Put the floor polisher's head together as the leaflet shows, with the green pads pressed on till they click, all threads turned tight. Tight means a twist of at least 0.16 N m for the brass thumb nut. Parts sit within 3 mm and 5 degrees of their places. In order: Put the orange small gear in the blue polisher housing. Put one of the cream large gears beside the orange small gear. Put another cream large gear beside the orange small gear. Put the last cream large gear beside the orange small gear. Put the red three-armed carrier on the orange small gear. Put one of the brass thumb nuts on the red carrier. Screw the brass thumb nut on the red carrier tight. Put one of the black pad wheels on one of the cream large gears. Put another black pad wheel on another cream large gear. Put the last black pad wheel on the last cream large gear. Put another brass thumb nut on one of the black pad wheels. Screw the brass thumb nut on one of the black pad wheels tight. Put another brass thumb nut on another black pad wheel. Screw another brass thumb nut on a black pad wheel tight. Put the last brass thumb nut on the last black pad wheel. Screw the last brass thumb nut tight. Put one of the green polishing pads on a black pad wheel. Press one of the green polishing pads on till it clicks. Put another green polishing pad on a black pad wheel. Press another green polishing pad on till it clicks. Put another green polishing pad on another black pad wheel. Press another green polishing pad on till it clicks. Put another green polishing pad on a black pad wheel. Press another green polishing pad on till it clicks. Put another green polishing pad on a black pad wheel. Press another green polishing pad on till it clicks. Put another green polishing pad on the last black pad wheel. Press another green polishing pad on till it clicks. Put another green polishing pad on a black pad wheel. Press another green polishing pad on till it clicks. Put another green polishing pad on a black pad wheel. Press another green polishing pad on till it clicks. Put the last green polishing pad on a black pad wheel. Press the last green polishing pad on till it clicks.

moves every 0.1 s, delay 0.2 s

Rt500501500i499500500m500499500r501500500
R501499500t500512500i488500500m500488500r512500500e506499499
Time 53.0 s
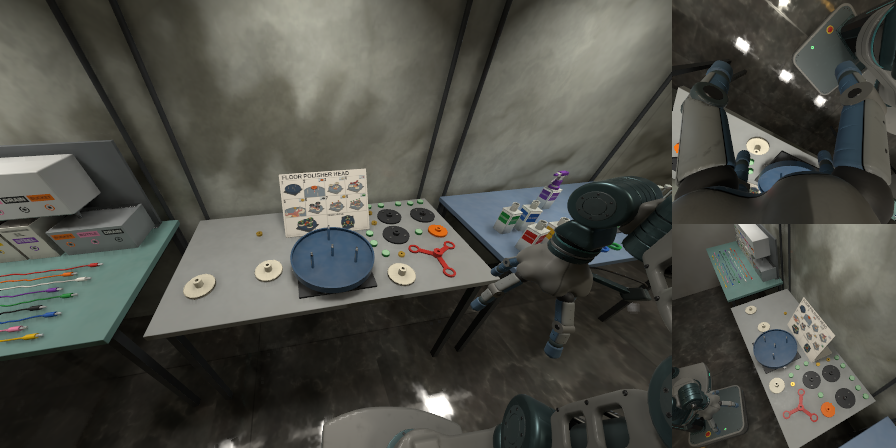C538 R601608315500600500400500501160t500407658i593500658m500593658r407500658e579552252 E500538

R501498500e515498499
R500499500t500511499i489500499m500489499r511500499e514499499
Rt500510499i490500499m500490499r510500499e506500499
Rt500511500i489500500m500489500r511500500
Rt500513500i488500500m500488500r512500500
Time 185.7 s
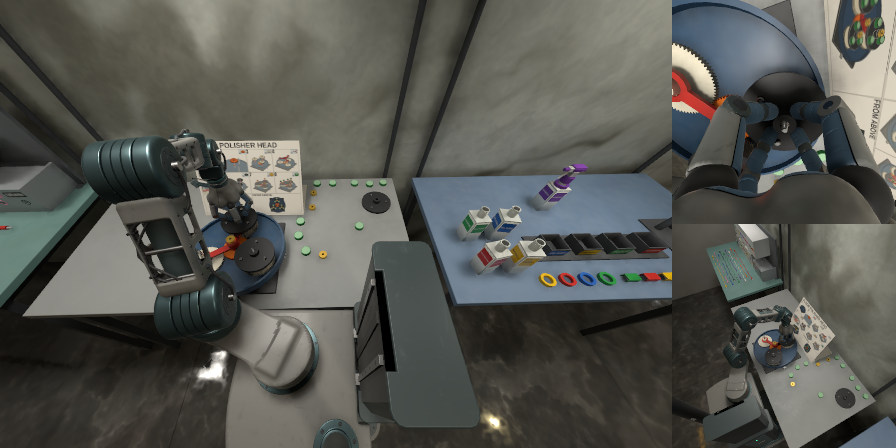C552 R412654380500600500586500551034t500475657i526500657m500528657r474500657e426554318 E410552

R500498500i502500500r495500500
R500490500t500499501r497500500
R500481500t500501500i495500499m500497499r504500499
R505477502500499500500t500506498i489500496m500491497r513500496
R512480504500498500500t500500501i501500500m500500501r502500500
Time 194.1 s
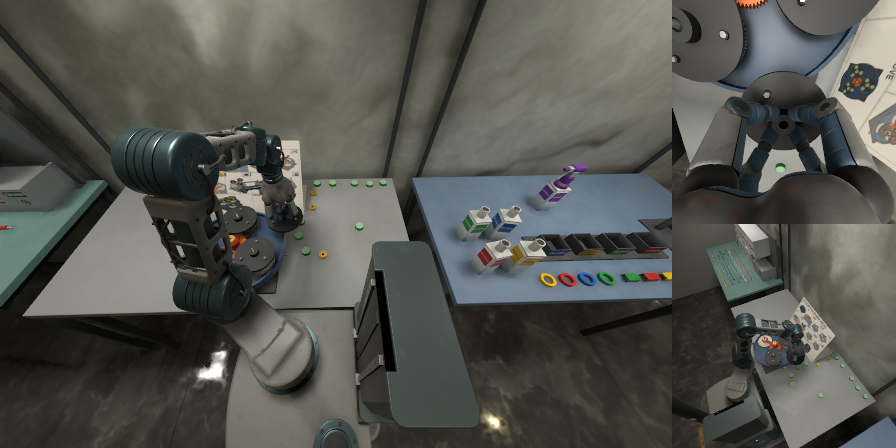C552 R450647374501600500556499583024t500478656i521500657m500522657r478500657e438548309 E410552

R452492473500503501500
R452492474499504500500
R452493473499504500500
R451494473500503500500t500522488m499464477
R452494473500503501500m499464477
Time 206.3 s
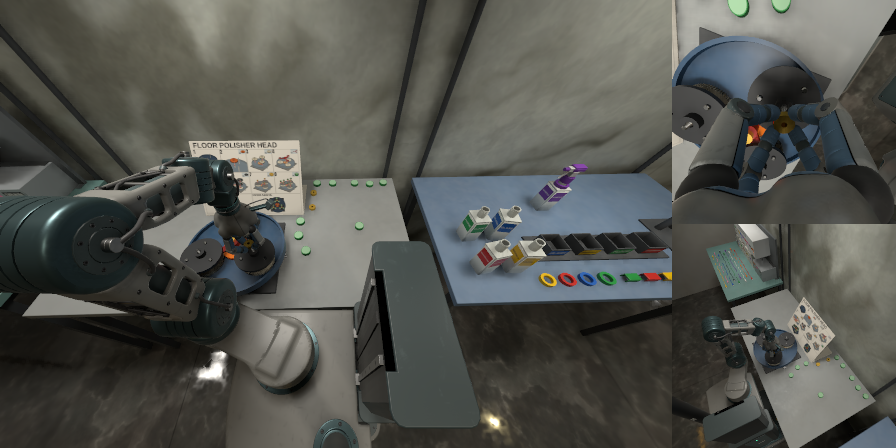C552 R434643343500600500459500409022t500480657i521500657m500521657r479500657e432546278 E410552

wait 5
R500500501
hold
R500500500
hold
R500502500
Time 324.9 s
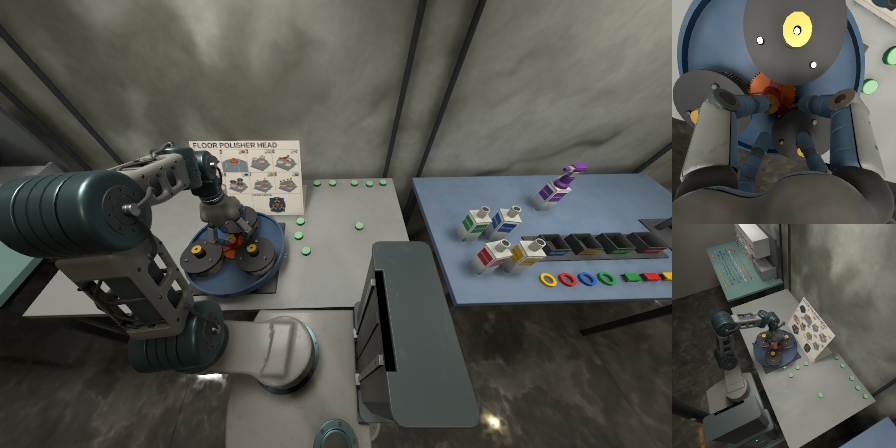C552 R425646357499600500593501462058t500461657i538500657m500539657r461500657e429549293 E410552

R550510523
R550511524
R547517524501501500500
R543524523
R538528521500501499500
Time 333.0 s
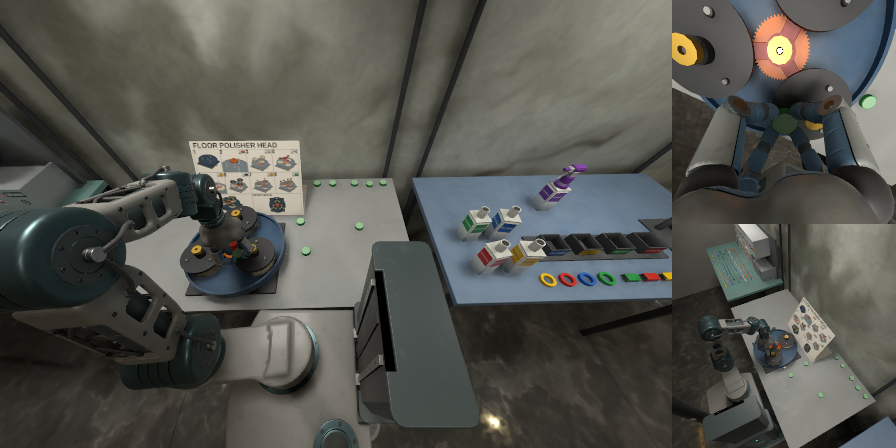C552 R425648337500600501597500476029t500477656i525500657m500525657r476500657e429546275 E410552

hold
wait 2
R499506500
R499512500499500500500
R500513500
R500510500
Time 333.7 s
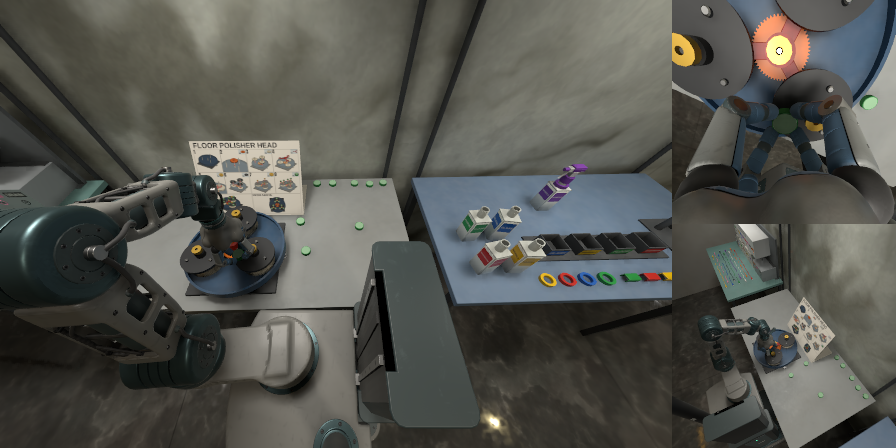C552 R425650337500600500597500476029t500477656i525500657m500525657r476500657e429547276 E410552

R500506499
R500504500
hold
hold
hold
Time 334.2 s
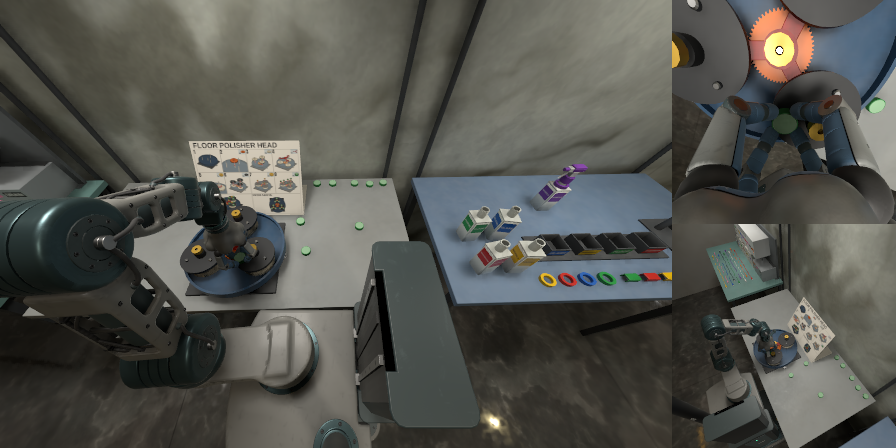C552 R425654337500600500597500476029t500477656i525500657m500525657r476500657e429547279 E410552

R500500500t500506497i489500495m500489495r511500495
R500501500t500499500i501500500m500499500r501500500
Rt500498500i502500500m500502500r498500500
Rt500496500i504500500m500504500r496500500
R500496500t500494500i506500500m500506500r493500500
R500492500t500498501i501500501m500501500r499500500
R500490500t500506499i491500498m500490497r510500497
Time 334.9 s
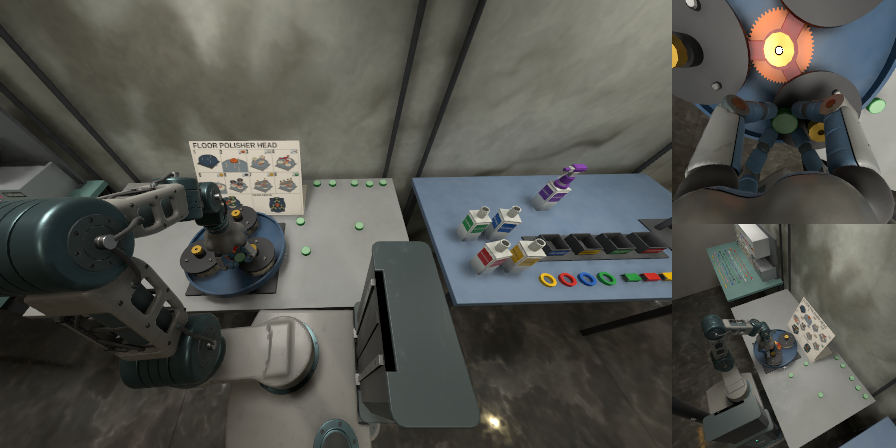C552 R425654337500600500597500476036t500473657i528500657m500529657r473500657e429547278 E410552

R501490501t500503500i496500500m500496500r504500500
R501493501m500499500r502500500
R500498500t500505498i491500497m500492497r508500497
Rt500499501i501500501m500501501r499500501
Rt500503499i495500498m500495498r505500498
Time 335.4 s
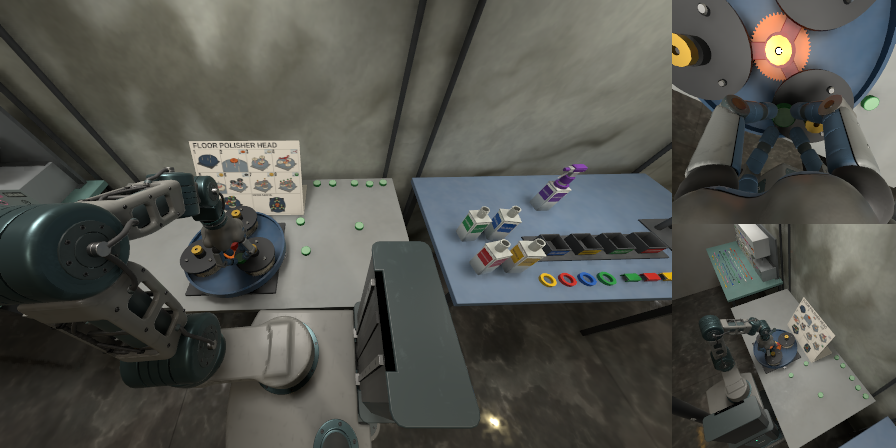C552 R425649337500600500597500476032t500474657i525500657m500526657r476500657e429546276 E410552

Rt500501502i500500502m500500502r500500502
Rt500510501i491500502m500491502r509500502
Rt500510501i492500502m500492502r508500502
Rt500502499i497500499m500498499r502500499
Rt500508496i487500494m500488494r513500494
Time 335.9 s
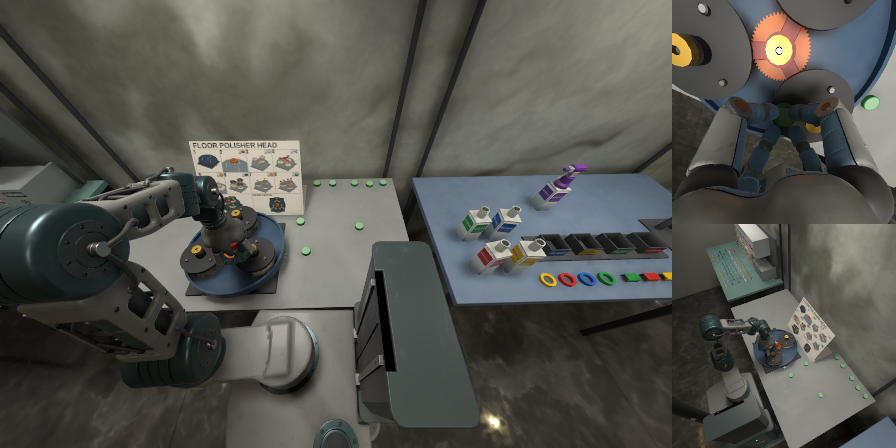C552 R425650337500600500597500476018t500482658i518500658m500519657r483500658e429546276 E410552

Rt500503499i495500498m500495498r505500498
R500503500t500509497i488500495m500488495r512500495
R500507500t500507497i490500495m500489495r511500495
R500510500t500501500i499500500m500498500r502500500
R500510500m500499500r501500500
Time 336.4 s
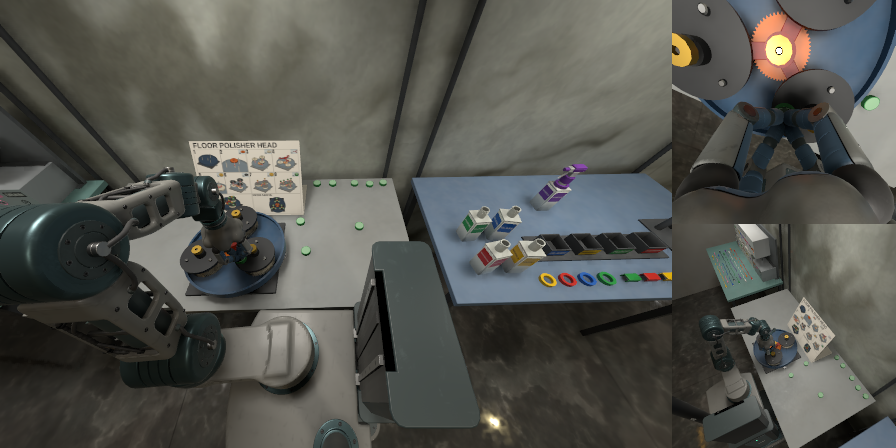C552 R425651337500600500597500476004t500488656i510500655m500512655r490500656e429547277 E410552

R500513500t500505498i492500496m500492496r508500496
R500516500t500510494i484500491m500484491r516500490
R500516500t500512493i482500489m500482489r519500488
hold
Rt500511494r518500489
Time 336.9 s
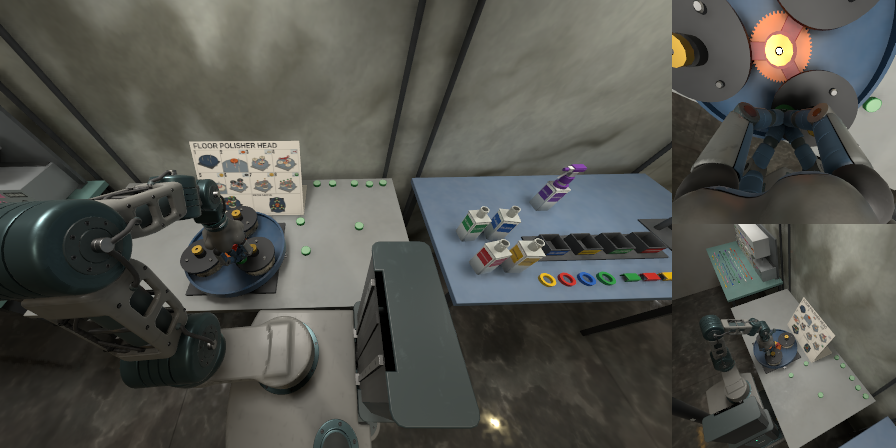C552 R425652338500600501597500476003t500489655i509500655m500511655r491500655e428547278 E410552

hold
R500513500
R500505500
R501494500i484500490m500483490r517500489
R507481502500494500500t500503498i493500495m500492495r507500495
R516471505500488501500t500488501i511500500m500510500r489500500
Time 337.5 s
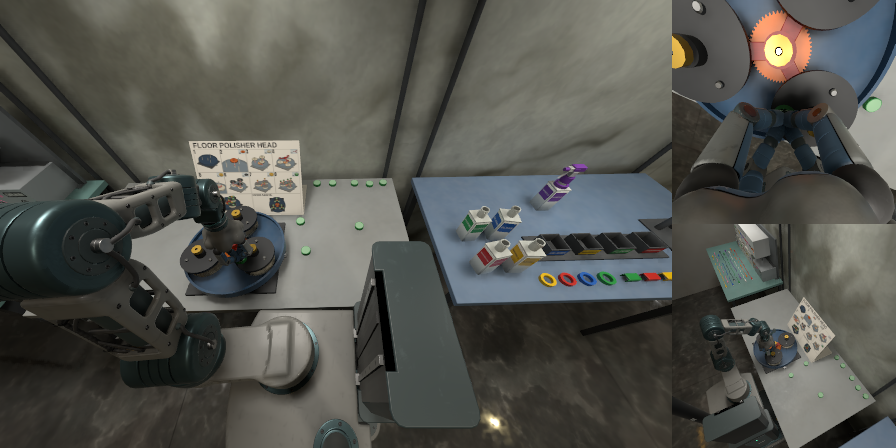C552 R425651337500600500597500476002t500489655i509500655m500511655r491500655e429547277 E410552

R527475510500484501500t500478502i524500502m500522502r476500502
R535484515500482500500t500479502i524500503m500522503r476500503
R538495517500481499500
R539503518500480500500
R538511519500480500500
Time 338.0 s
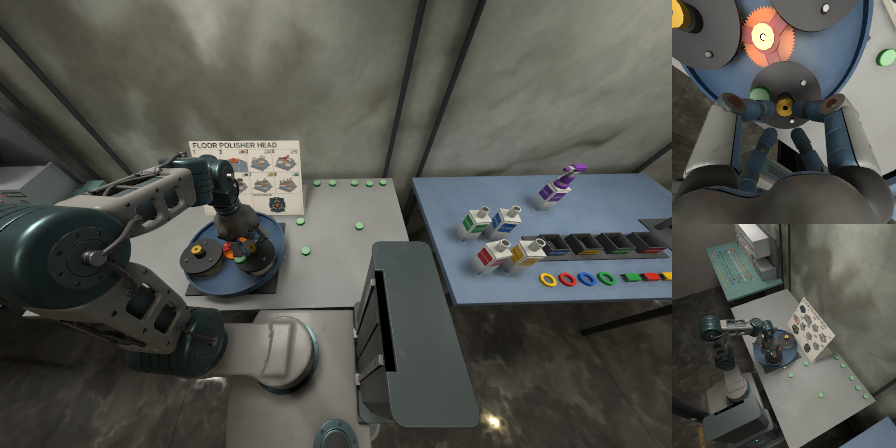C552 R439641343500600500600500505046t500467657i532500657m500532657r468500657e430546278 E410552

R537517519500480500500
R534522517500481499500
R533524517500481499500e515509529
R531526516500480499500
R530529514501480500500
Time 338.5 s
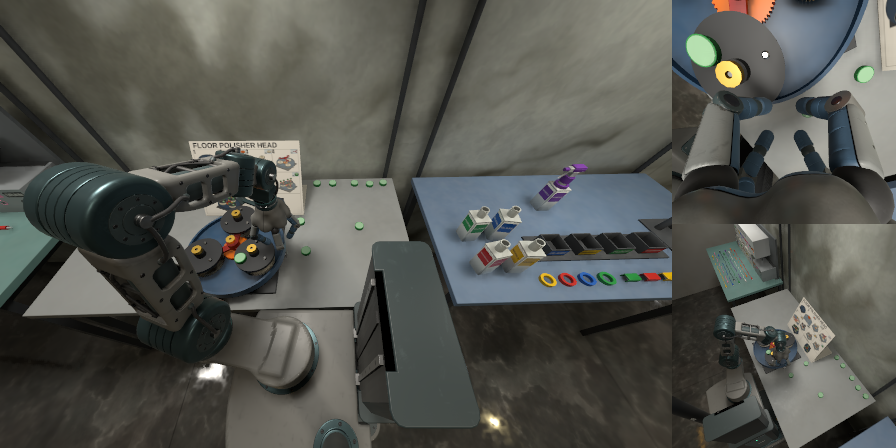C552 R459650352500600499592501540049t500466657i535500657m500534657r466500658e437549294 E410552

R527531514501481500500
R523532512500482500500
R516528508501485499500
R509522505501489499500
R503512501501494500500
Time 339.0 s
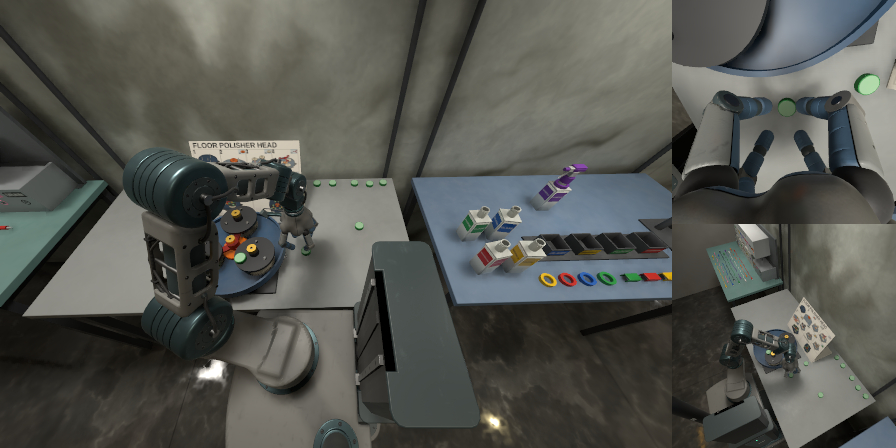C552 R472666359500600499573501568049t500466657i535500657m500534657r466500658e446555309 E410552

R500504500500498500500
R500500500
hold
hold
R501509499
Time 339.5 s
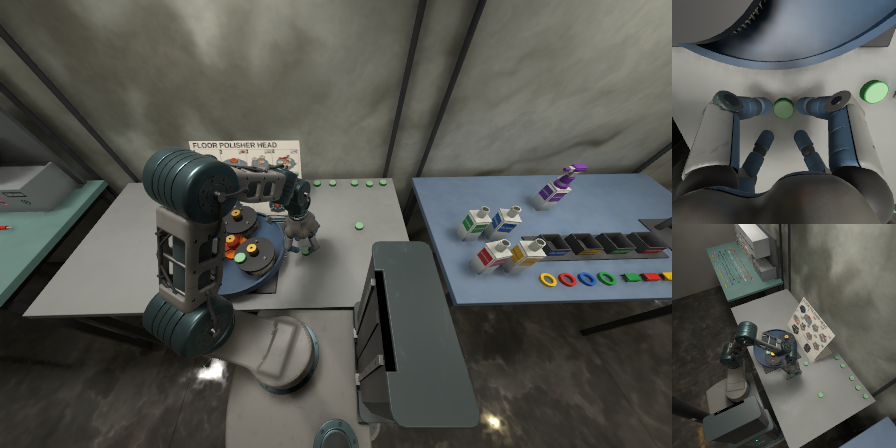C552 R473669359500600500569500572049t500466657i535500657m500534657r466500658e448556311 E410552

R501518499
R501522499
R501520500
R500514500
R500509500
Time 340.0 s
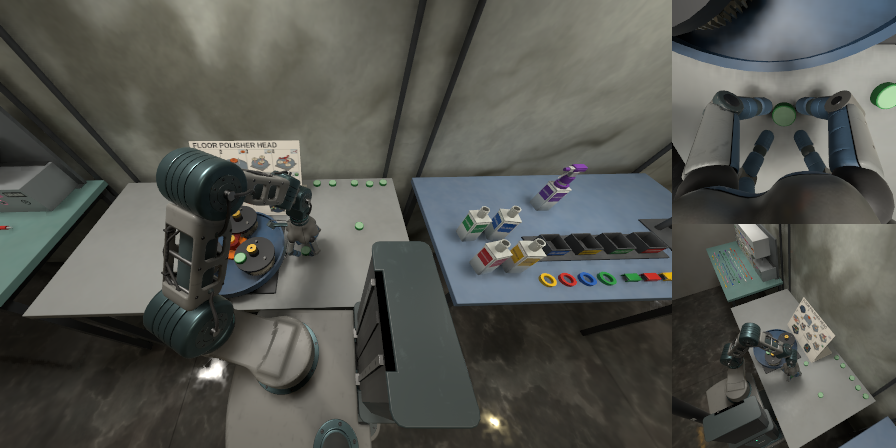C552 R473677359500600500569500572049t500466657i535500657m500534657r466500658e450560316 E410552

hold
hold
Rt500504500i495500500m500495500r505500500
hold
Rt500504500i495500500m500495500r505500500
Rt500504500i495500500m500495500r505500500
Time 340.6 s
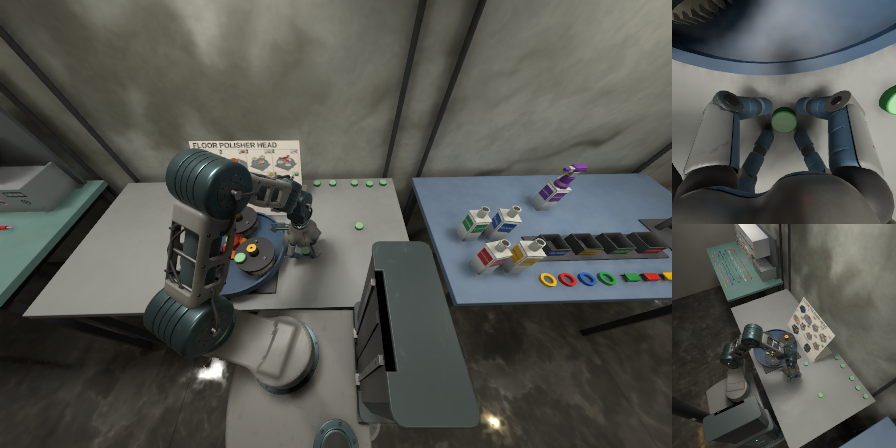C552 R473679359500600500569500572045t500468657i533500657m500532657r468500658e451561317 E410552

Rt500504500i495500500m500495500r505500500
Rt500504500i495500500m500495500r505500500
Rt500504500i495500500m500495500r505500500
Rt500501500i499500500m500499500r502500500
Rt500505498i491500496m500491496r510500496
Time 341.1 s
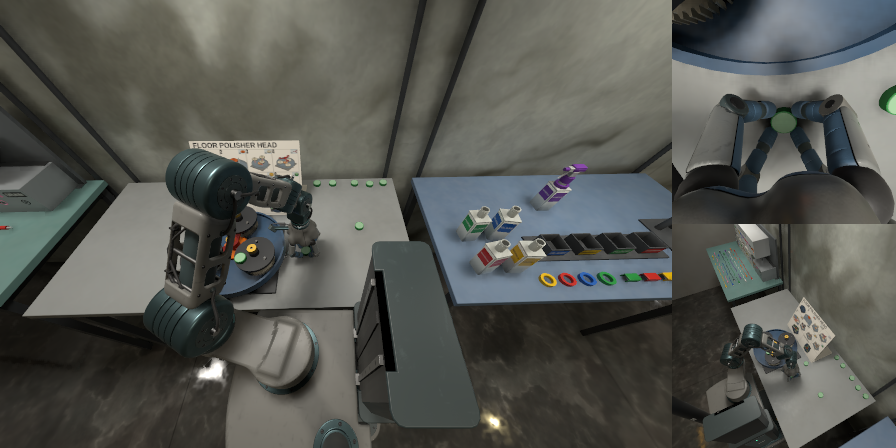C552 R473679359500600500569500572034t500473657i526500658m500526658r474500658e451561317 E410552

Rt500511495i482500491m500482491r518500491
R500501500t500514493i477500488m500477488r523500488
hold
hold
R500491500
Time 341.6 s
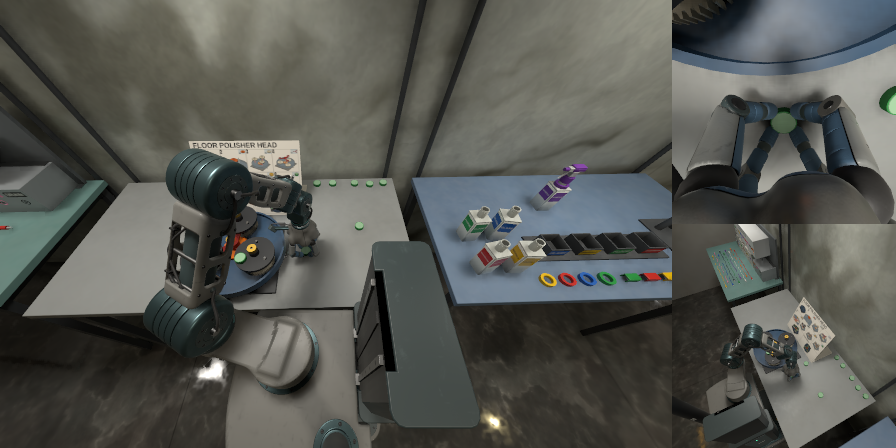C552 R473680359500600500569500572030t500475656i524500657m500524657r476500657e451561317 E410552

R499480500
R496467501
R492459502
R485455502
R478455501
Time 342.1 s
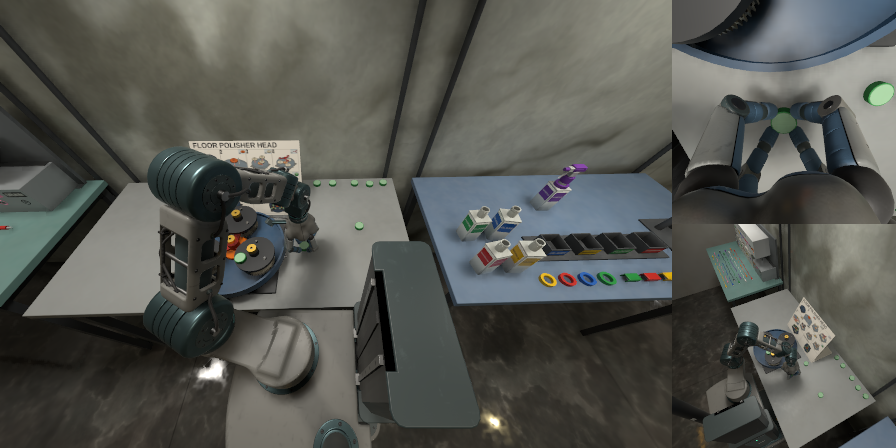C552 R472667359500600500569500572030t500475656i524500657m500524657r476500657e446555310 E410552

R469460498
R461467495
R454476492
R451484491
R453492490
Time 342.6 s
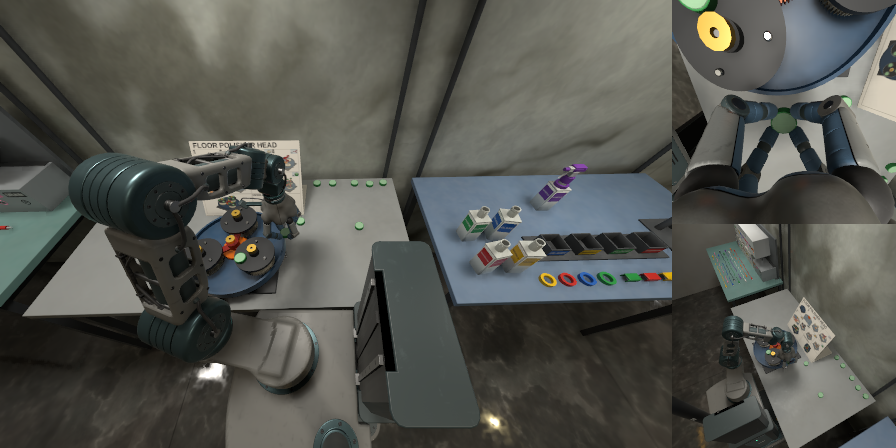C552 R454648358500600500569500572030t500475656i524500657m500524657r476500657e436549296 E410552

R458498491
R469504493
R480507496
R491505498
hold
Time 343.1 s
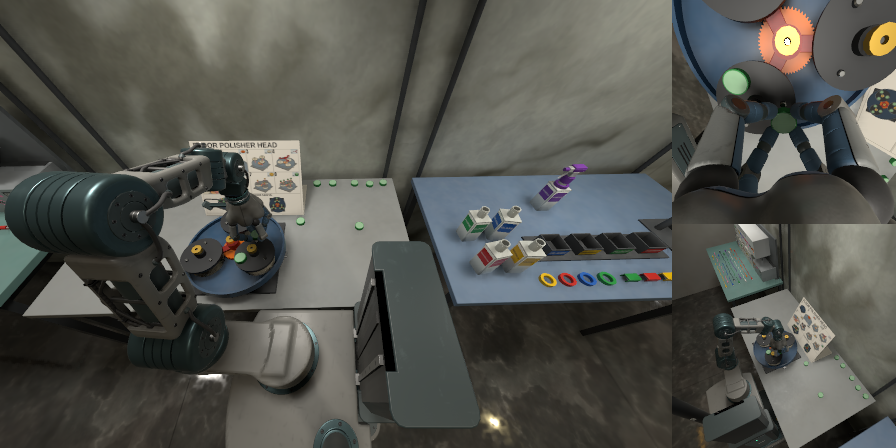C552 R435647354500600500569500572030t500475656i524500657m500524657r476500657e431549290 E410552

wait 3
R500500500
hold
hold
R500507500
R500512500
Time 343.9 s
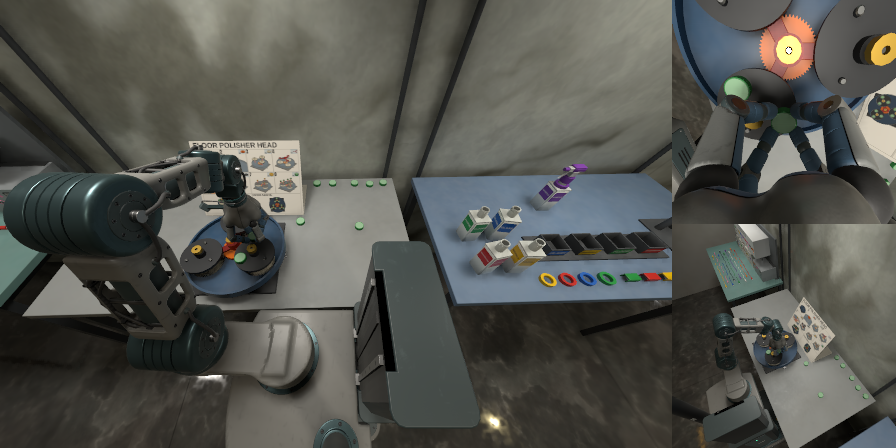C552 R434647354500600500569500572030t500475656i524500657m500524657r476500657e431549290 E410552

R500513501
R500510500
R500507500
R500504500
hold
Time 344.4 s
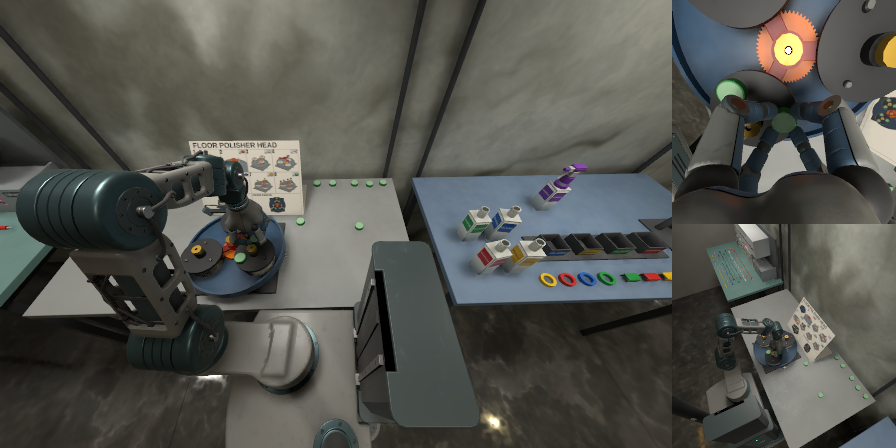C552 R434653354500600500569500572030t500475656i524500657m500524657r476500657e431550293 E410552

hold
hold
R500501500t500506498i489500495m500489495r512500495
Rt500499500i499500500m500499500r499500500
Rt500498500i502500500m500502500r498500500
Rt500496500i504500500m500504500r496500500
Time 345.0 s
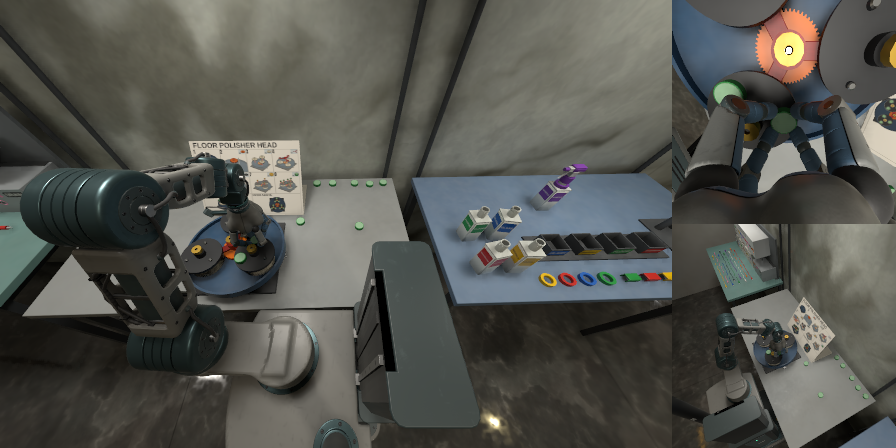C552 R434654354500600500569500572031t500474657i525500657m500524657r475500657e431550294 E410552

R500497500t500495500i506500500m500507500r493500500
R500493500t500501500i497500499m500497499r503500499
R500489500t500508498i486500495m500486495r514500495
R499489499t500503501i496500500m500496500r504500500
Rt500500501i499500500m500499500r501500500
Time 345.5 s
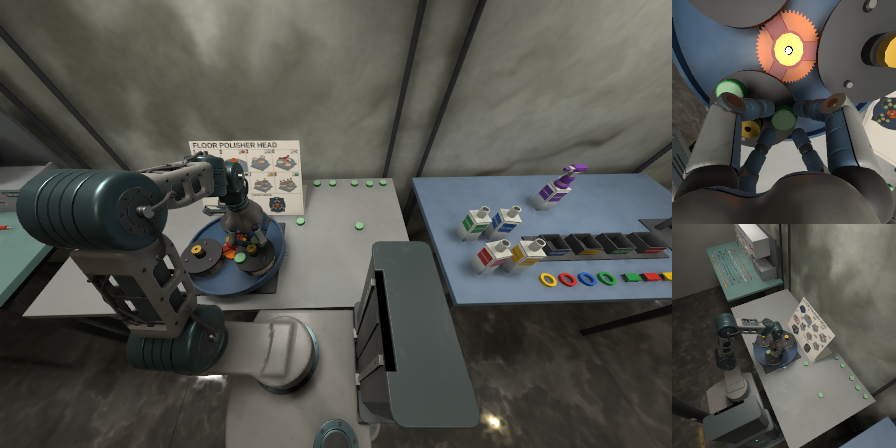C552 R434651354500600500569500572032t500473656i525500656m500524656r475500656e431549292 E410552

R500498500t500504499i494500498m500494498r507500498
Rt500501500i503500501m500503501r497500501
Rt500510501i492500502m500492502r508500502
Rt500509501i494500502m500493502r507500502
Ri494500501m500494501r506500501
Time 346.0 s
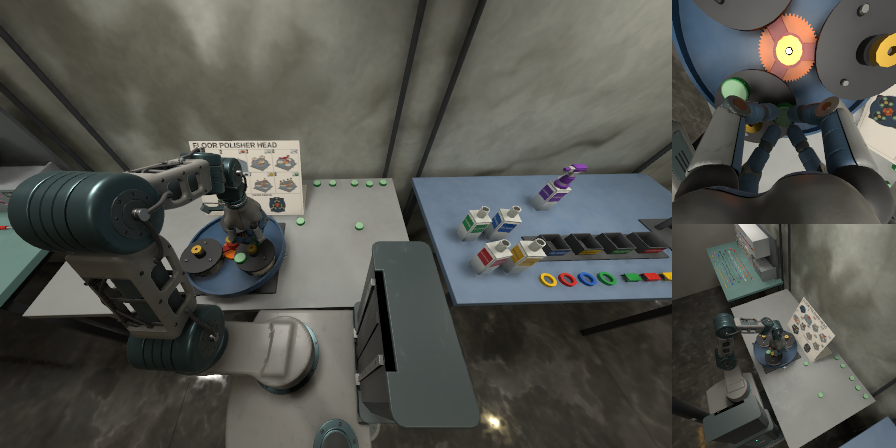C552 R434649354500600500569500572024t500478657i521500656m500521656r479500657e431549291 E410552

Rt500505498i494500497m500494497r507500497
Rt500503500i497500500m500498500r502500500
Rt500504498i493500497m500492497r508500496
Rt500509495i486500492m500486492r515500492
Rt500499501i501500501m500501501r499500501
R500502500t500501500i499500499m500499499r502500499
R500506500i499500500
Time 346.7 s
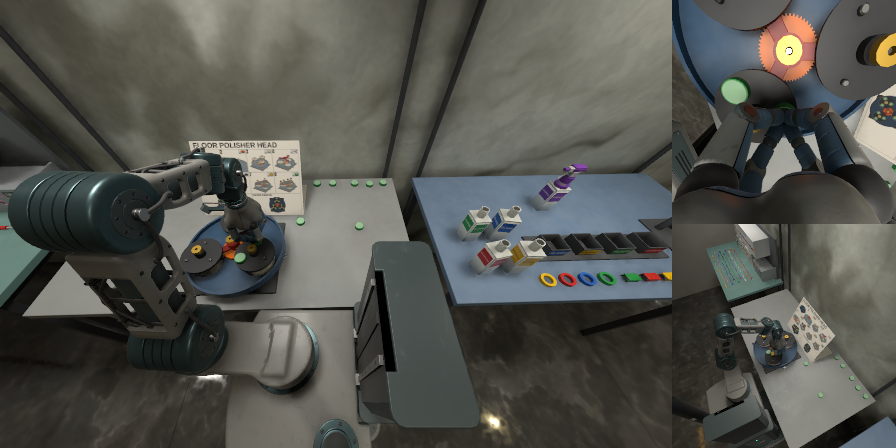C552 R434649354500600500569500572002t500489655i511500655m500510656r490500656e431549291 E410552

R500509500t500502499m500497499
R500509500
R500512500t500505498i491500496m500491496r509500496
R499515500t500510495i484500491m500484491r516500491
R499516500t500512494i481500489m500481489r519500489
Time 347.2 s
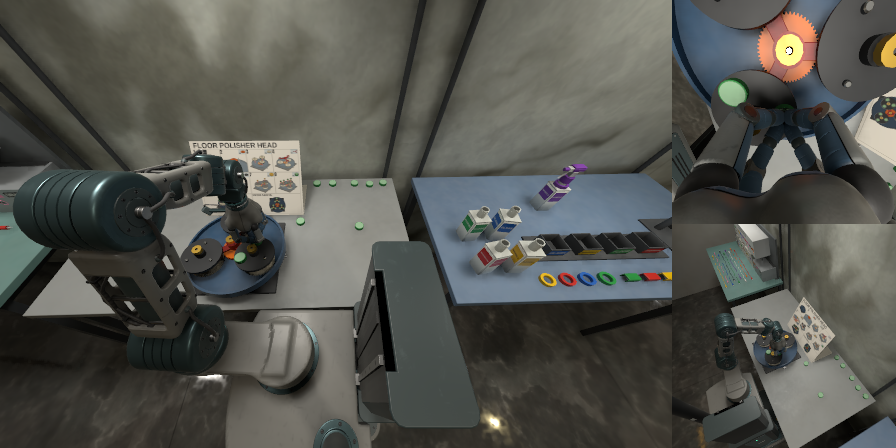C552 R434651354500600500569500572004t500488656i512500656m500511656r489500656e431549293 E410552

Rt500512494i482500489m500481489
hold
Rm500482489r518500489
hold
R500510501
R500501501
R502493503t500508495i486500491m500485491r514500491
R505487508t500495499i501500497m500501497r499500497
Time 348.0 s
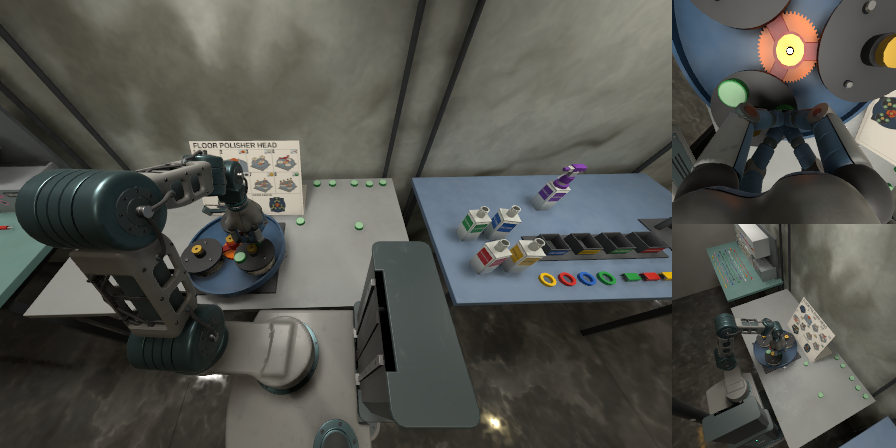C552 R434651354500600499569501572001t500490655i510500655m500510655r490500655e431549293 E410552

R512487517501499500500t500481502i518500502m500518502r482500502
R520495528501498500500t500477503i524500503m500524503r476500503
R526502537500498500500t500500502i501500503m500501503r498500503
R530506541500498500500t500511501i490500501m500490501r509500501
R531509543500498500500t500494500i508500500m500508500r492500500
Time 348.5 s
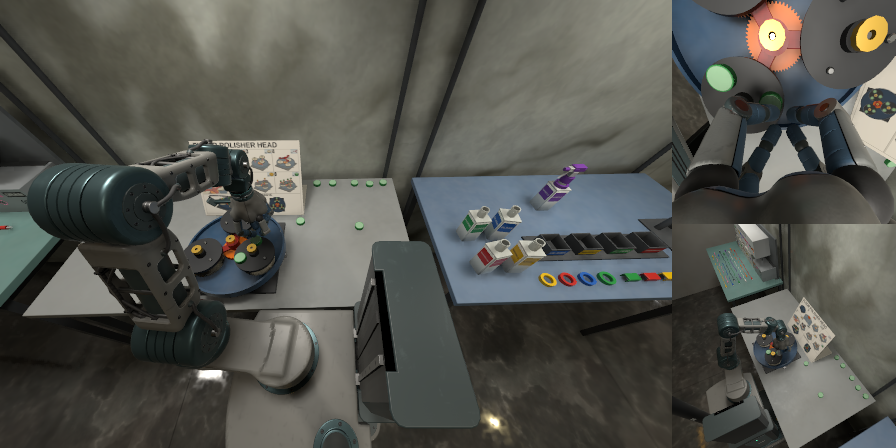C552 R441647363500600500568500573036t500471657i526500657m500526657r474500657e433551301 E410552

R532512543500498500500
R531515542501498500500e517521541
R529519540501498500500e517521538
R524524533501498500500t500498500
R519531527501498500500
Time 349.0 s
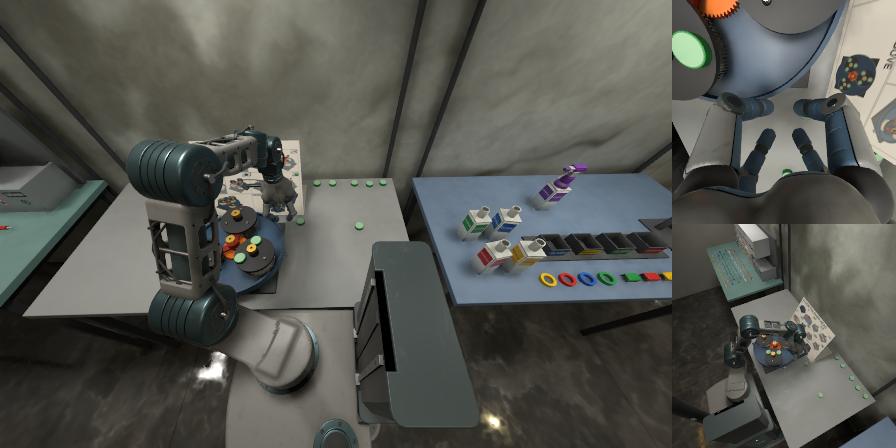C552 R457654385500600499565501576047t500467658i533500658m500533658r467500657e442560324 E410552

R513532518
R506526508501499499500
R501517502
hold
R500502499
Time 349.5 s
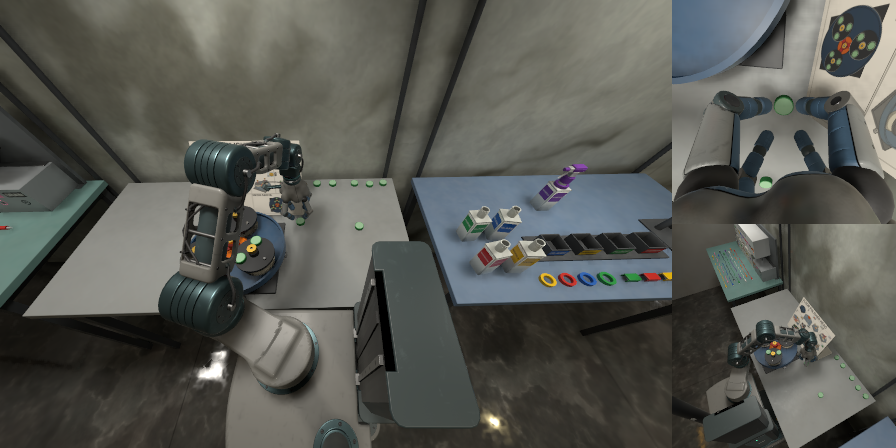C552 R465668395500600499563500578050t500465658i535500658m500535658r465500657e447568335 E410552

hold
R500500500
hold
hold
R500509499
R500518499500500501500
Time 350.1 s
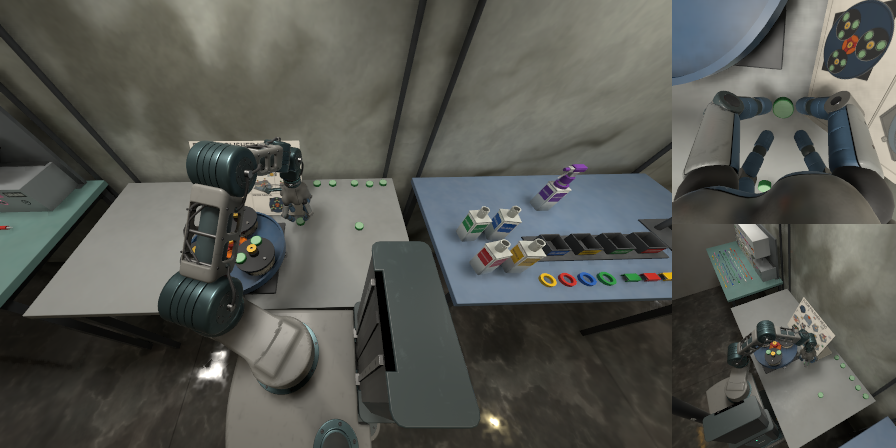C552 R465669395500600500563500578050t500465658i535500658m500535658r465500657e447568335 E410552

R500522499
R501520500
R500515499
R499509499
R500504500
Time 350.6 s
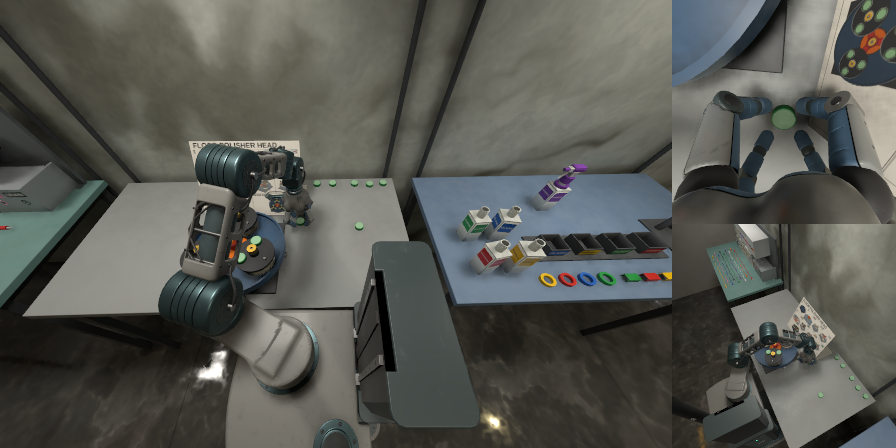C552 R465679395500600500563501578050t500465658i535500658m500535658r465500657e449572339 E410552

hold
hold
Rt500506500i494500500m500495500r505500500
hold
Rt500506500m500495500r505500500
Rt500506500i494500500m500495500r505500500
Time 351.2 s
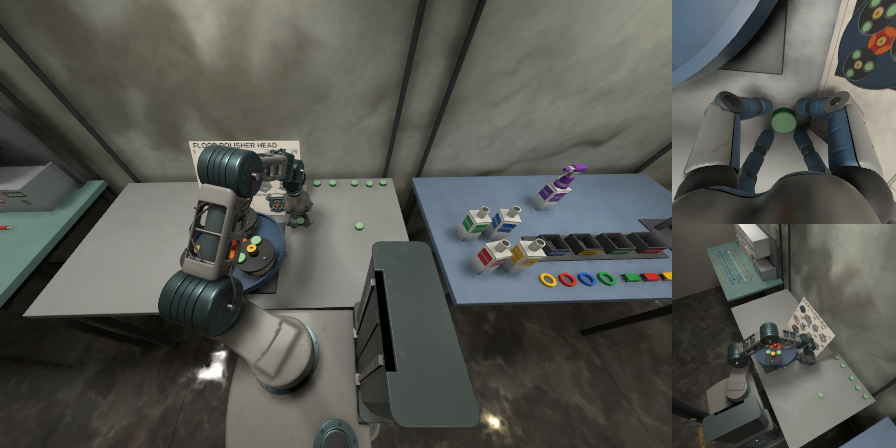C552 R465680395500600500563500578043t500469658i531500658m500531658r468500657e449572339 E410552

Rt500506500i494500500m500495500r505500500
Rt500506500i494500500m500495500r505500500
Rt500501500i494500500m500498500r505500500
Rt500504498i495500498m500495498r504500498
Rt500509495i486500493m500486494r513500494
Rt500515493i479500489m500478490r520500490
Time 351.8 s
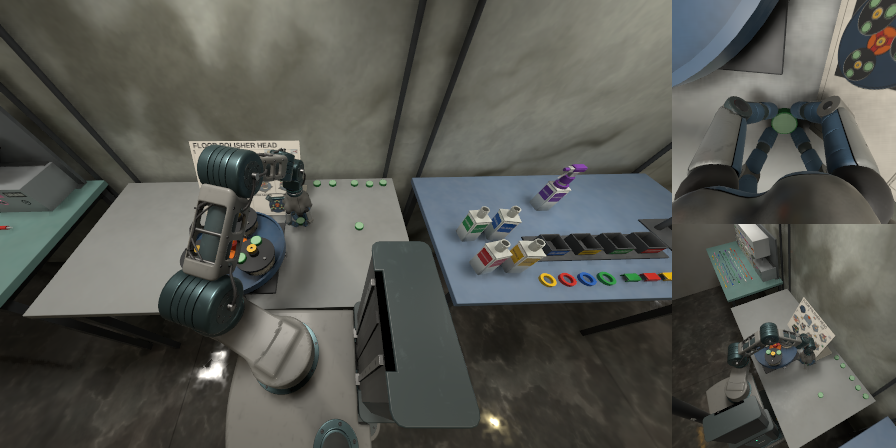C552 R465679395500600500563500578033t500475658i525500659m500527658r474500658e449572339 E410552

Rt500515493i477500488m500476488r522500489
hold
hold
R499490500500497500500m500478489
R499479499500494500500
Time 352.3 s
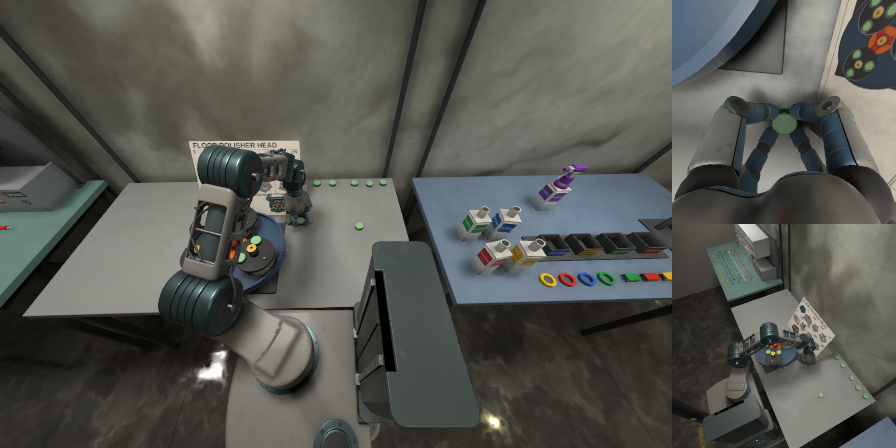C552 R465680395500600500563500578029t500477657i524500657m500525657r475500657e449572339 E410552

R496468498500489500500
R491463496500484500500
R482464492500481500500
R475468488500481500500
R469474485499481500500
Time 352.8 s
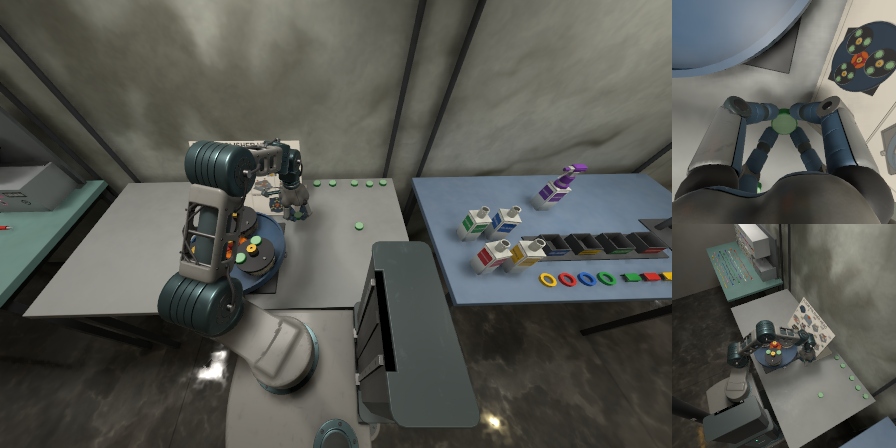C552 R462666394500600501547500588029t500477657i524500657m500526657r475500657e445564331 E410552

R467478484499481500500
R465481483500481500500
R464483482500481500500
R463485481499481500500
R463487482499481500500
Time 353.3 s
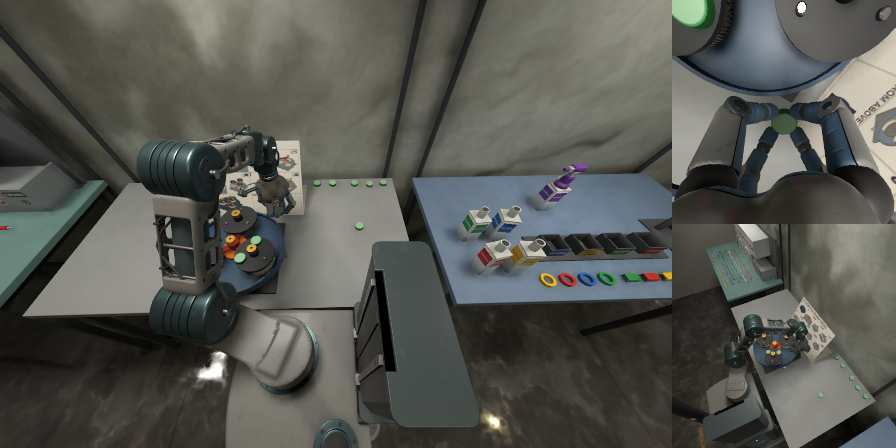C552 R445653385500600501513499599029t500477657i524500657m500526657r475500657e436557319 E410552

R463489482500481500500
R464491483500482500500
R471496486500486500500
R480502491499490500500
R490503495499494500500
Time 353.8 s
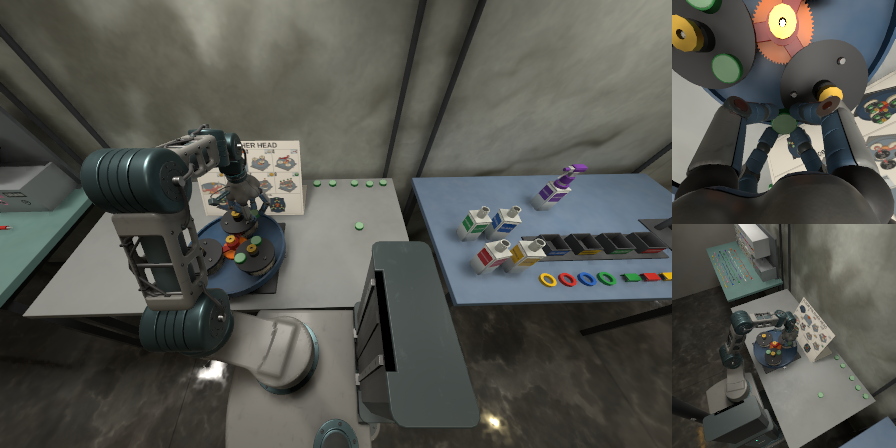C552 R425647376500600500479500598029t500477657i524500657m500526657r475500657e428554309 E410552

hold
R500500500500500501500
hold
hold
hold
